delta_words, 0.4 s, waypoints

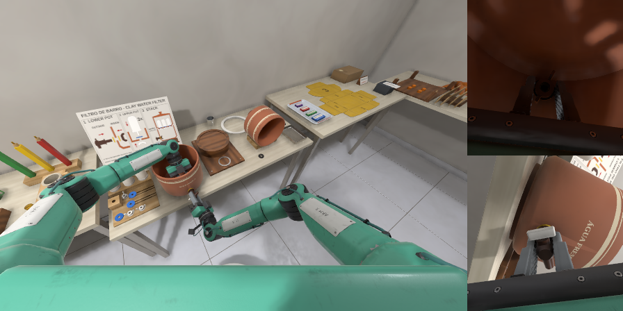R -201 716 374, -57 -1 82, -45 -83 -32, 21. L -244 706 434, 32 83 -46, 81 1 58, 28. Base. Head 0 48. Camera 770, 0 75 67, 100 0 0

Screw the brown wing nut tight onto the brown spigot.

R away 1 tipaway 0 close 21 L down 6 away 1 tipaway 0 close 28 B500500500
